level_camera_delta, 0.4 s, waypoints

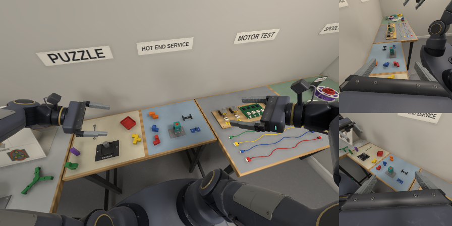R 251 326 291, -64 52 56, 59 -12 80, 110. L -256 389 301, 87 44 23, 18 15 -97, 110. Base. Camera 671, 0 76 65, 100 0 0

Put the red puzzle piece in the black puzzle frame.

R500500500 L551508634536465496500 B500500500
